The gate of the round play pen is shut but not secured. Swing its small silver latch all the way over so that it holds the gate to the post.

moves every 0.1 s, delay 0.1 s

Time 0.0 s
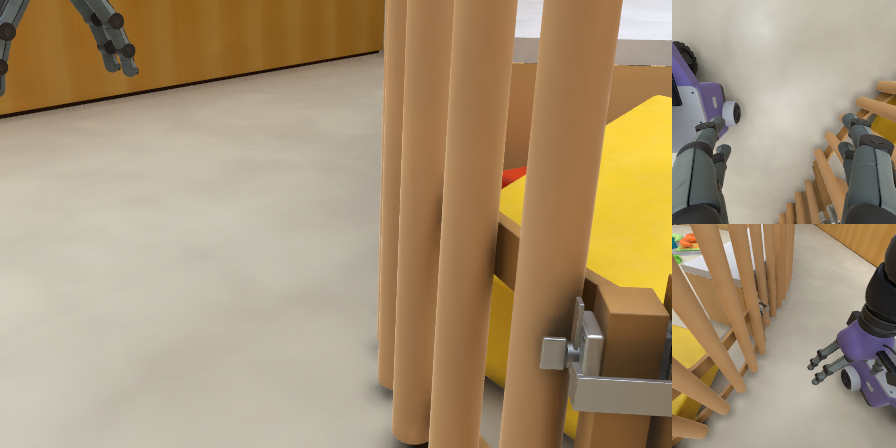C522 R428543449500600500569500572126t518426647i518574647m482574647r482426647e415422392

hold
R500502500
R500508500e500508500
R500515500e500516499
R500521500e500521500
R500525500e501523502
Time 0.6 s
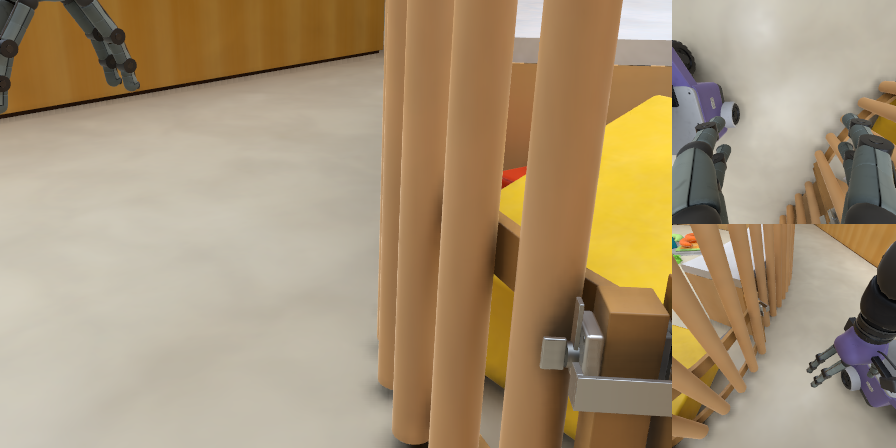C522 R428549449500600500569500572126t518426647i518574647m482574647r482426647e415428392

R500523500e500522502
R500521500e500520500
R500519500e500519500
R500518500e500519500
R500518500e500519499
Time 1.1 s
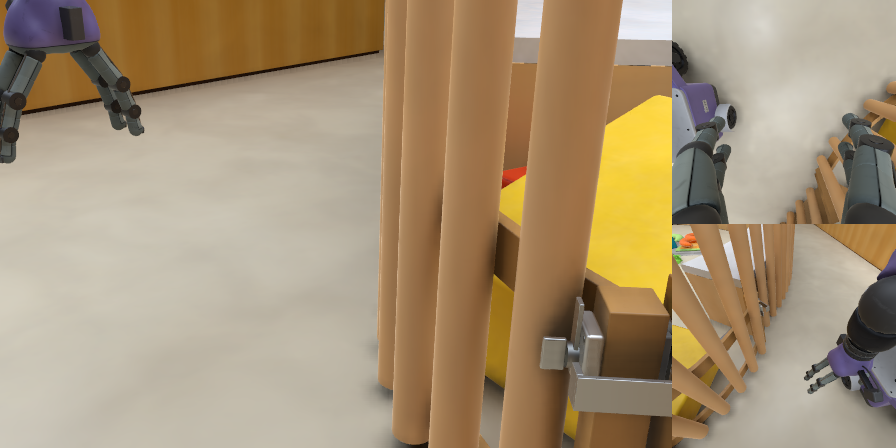C522 R428562449500600500569500572126t518426647i518574647m482574647r482426647e415440392

R500519500e500520499
R500519500e500520499
R500516500e499518498
R500509500e499512498
hold
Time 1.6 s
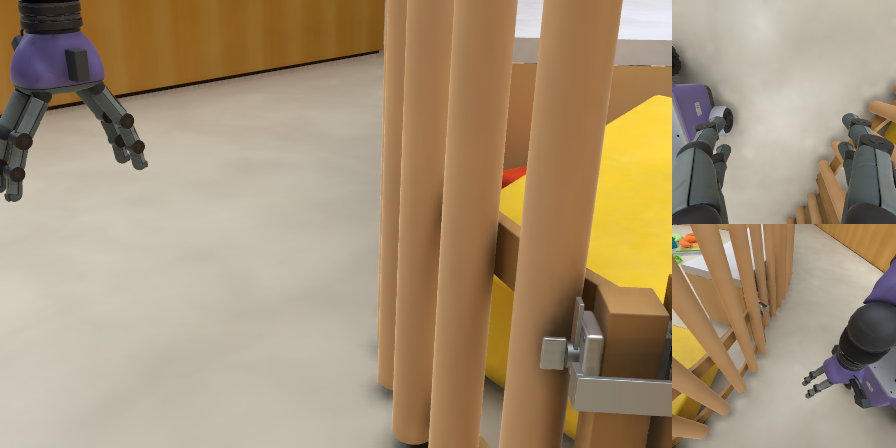C522 R428570449500600500569500572126t518426647i518574647m482574647r482426647e415449392

hold
hold
hold
hold
R501504500502499501500t500505500i500495500m500495500r500505500
R503509499505498501500t500510500i500490500m500490500r500510500
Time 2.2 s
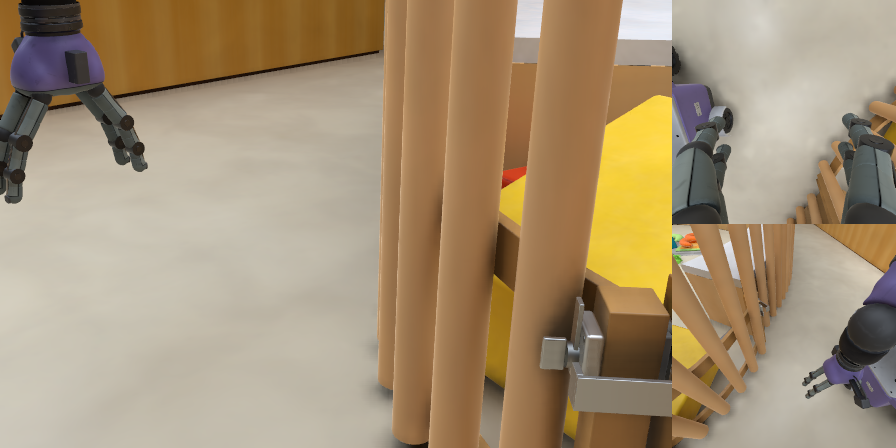C522 R428570450500600500569500573126t518426647i518574647m482574647r482426647e416450391

R507515499510497501500t500511500i500489500m500489500r500511500
R510519499514496500500t500510500i500489500m500489500r500511500
R517521497516496498500t500507500i500489500m500489500r500511500
R523520497517497495500t500506500i500489500m500489500r500511500
R531517497517499492500t500505500i500489500m500489500r500511500
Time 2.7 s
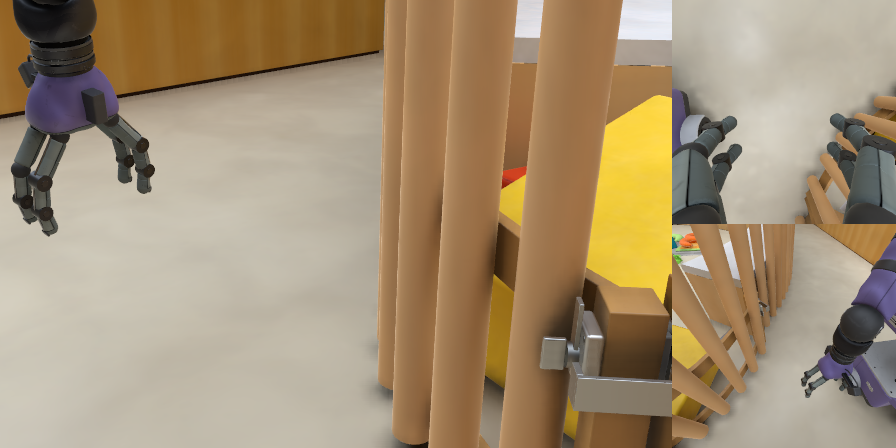C522 R435580449500597523564482575099t518442647i518556647m482556647r482444647e425452387

R536514497515500489500t500506500i500489500m500489500r500511500
R541512496513501486500t500507500i500489500m500489500r500511500
R544510496511502484500t500508500i500489500m500489500r500511500
R547509495510503483500t500509500i500489500m500489500r500511500
R549508493508504483500t500509500i500488500m500488500r500512500
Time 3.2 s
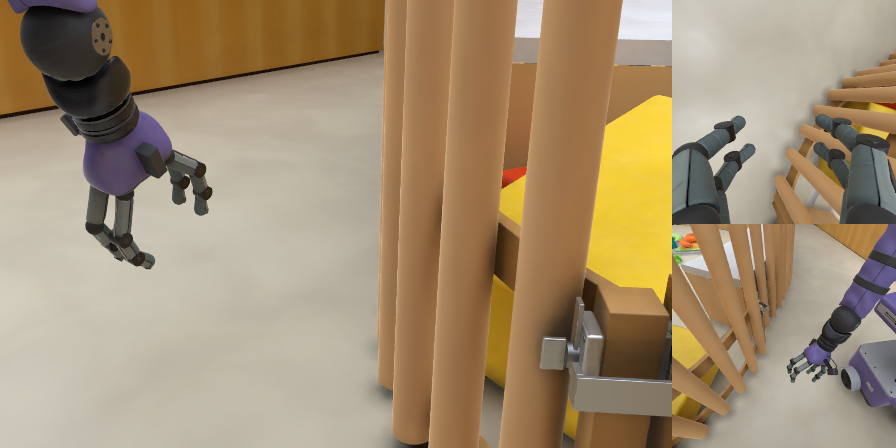C522 R457587448522586547556450566072t518452647i518540647m482540647r482460647e424458392

R550506491506505482500t500509500i500488500m500488500r500512500
R550505489504506481500t500509500i500487500m500487500r500513500
R549504487503506481500t500512500i500487500m500487500r500513500e497527516
R549504485501506481500t500512499i500494499m500494499r500506499e505527509
R548504482500507481500t500513499i500494499m500494499r500506499e506529508
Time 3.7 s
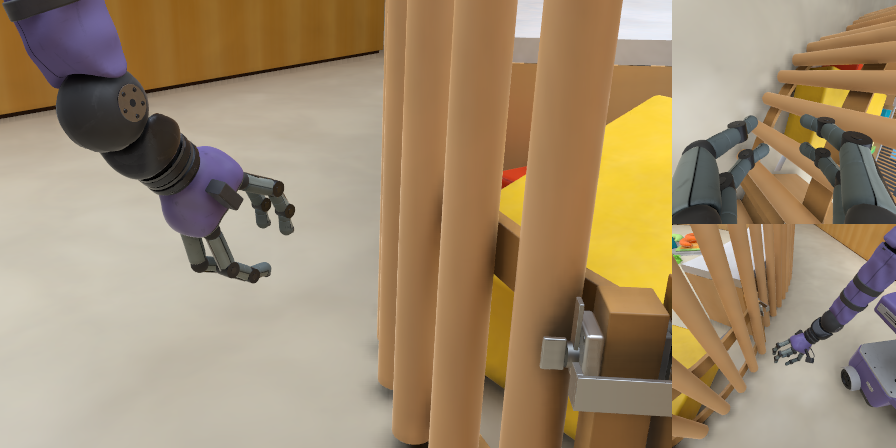C522 R486590443553568551541427555039t518468647i518522647m482522647r482478647e423472400

R545505480499508482500t500507499i500498499m500498499r500502499e502531510
R542504478498508482500t500505499i500488497m500488497r500512497e505531507
R540504476497509482500t500501500i500499500m500499500r500501500e505530505
R539503473496509483500t500503501e501534507
R535503472495509483500t500503501
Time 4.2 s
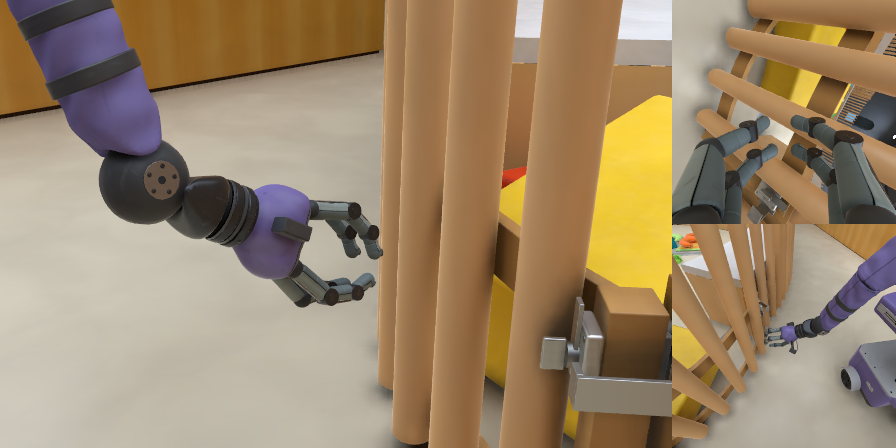C522 R511591431579547539522418553021t518478646i518515645m482515645r482485645e426489404

R532502471495509484500t500502500i500501500m500501500r500499500e502533503
R529502469494510484500t500509496i500486495m500486495r500514495e510529496
R526502466493510485500t500502500i500500501m500500501r500500501
R522503465493510486500t500505499i500495499m500495499r500505499
R519502466493511486500t500497502i500508503m500508503r500492503
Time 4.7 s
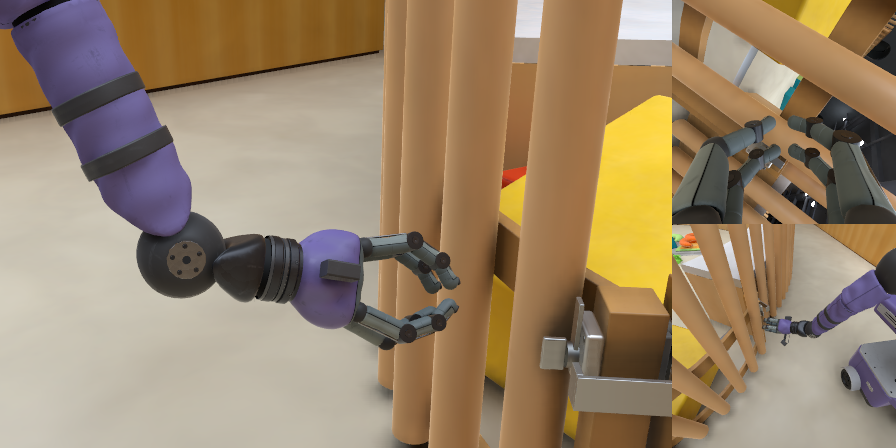C522 R528592413595523520507420560012t518484645i518512645m482512645r482488645e429506403

R516502466492511487500i500505501m500505501r500495501
R512501469492509489500
R508501474494508491500
R504500481496506493500
R503500487497504495500
